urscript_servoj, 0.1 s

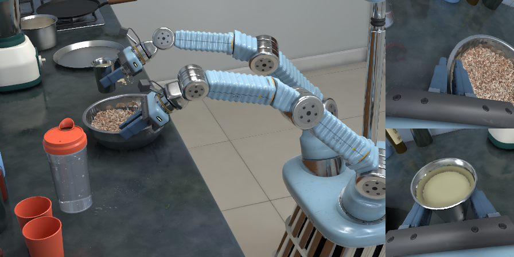R joints -40 43 -69 55 43 37 155, 774 -234 80, 90 -1 -43, -1 -100 0, 65. L joints -29 43 -40 37 22 53 173, 768 136 81, 80 -21 -56, -15 -98 16, 15. Torso joints 249. Camera 937 1619 876, -20 -86 -48, -96 26 -6
servoj([-0.6986, 0.7499, -1.2068, 0.9585, 0.7591, 0.6380, 2.7092]) # right
rq_move(79) # right
servoj([-0.5104, 0.7486, -0.6966, 0.6436, 0.3783, 0.9191, 3.0144]) # left
rq_move(215) # left
set_torso([0.249])

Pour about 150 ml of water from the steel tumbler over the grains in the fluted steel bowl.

servoj([-0.6957, 0.7499, -1.2081, 0.9489, 0.7586, 0.6422, 2.7127]) # right
rq_move(105) # right
servoj([-0.5116, 0.7512, -0.7003, 0.6416, 0.3756, 0.9200, 3.0211]) # left
rq_move(255) # left
